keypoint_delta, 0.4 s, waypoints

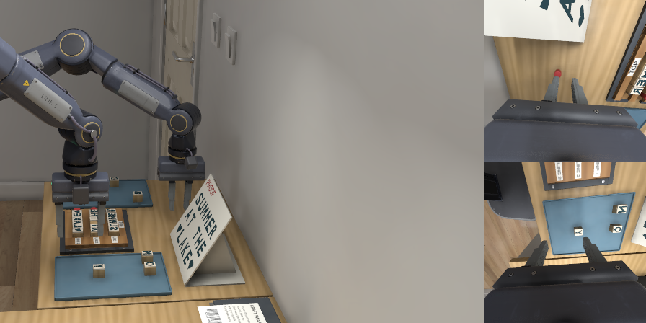R -284 686 1369, 0 100 0, 97 0 23, 70. L -102 747 1668, -1 100 0, -97 -1 -23, 25. Base. Camera 796, 3 35 94, 100 -8 0

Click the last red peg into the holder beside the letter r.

R499500500501500500501499500 L514504500503501501503500502 B501500500
